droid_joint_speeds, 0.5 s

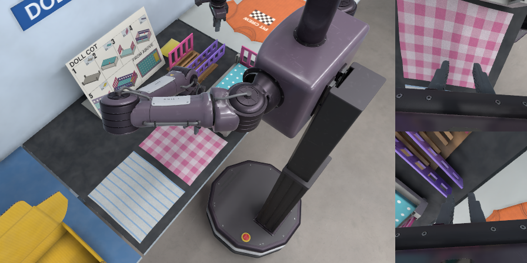R joints 87 40 -105 67 -73 4 63, 575 -296 160, 0 0 -100, 82 -57 0, 23. L joints 94 48 -124 130 -63 -18 86, 305 180 137, 0 0 -100, -99 -15 0, 40. Torso joints 843. Base. Camera -140 650 1203, 34 -38 -86, -75 -66 0

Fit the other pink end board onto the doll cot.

[0.00, -0.02, 0.00, -0.02, 0.00, 0.01, -0.01, 0.79, 0.00, 0.00, 0.00, -0.01, 0.00, 0.01, -0.01, 0.64, 0.000, -0.056, -0.199, 0.531]
